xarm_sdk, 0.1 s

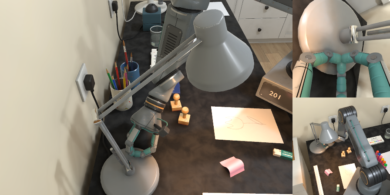R 599 -252 30, 72 13 -68, 49 -79 37, 0, tips 0 -7 134, 6 4 134, -7 4 133. Camera 801 68 624, -47 -55 -69, -73 68 -5
arm.set_servo_cartesian([599.1, -252.4, 30.4, 151.6, -39.4, 51.0])
arm.set_gripper_position(0)
arm.move_thumb(0.0, -7.1, 133.5)
arm.move_index(6.3, 4.0, 134.0)
arm.move_middle(-6.7, 4.4, 133.4)

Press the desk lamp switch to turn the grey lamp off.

arm.set_servo_cartesian([598.4, -252.5, 25.7, 151.6, -39.4, 50.9])
arm.move_thumb(0.0, -3.3, 131.0)
arm.move_index(1.5, 1.2, 130.5)
arm.move_middle(-3.0, 1.4, 130.0)
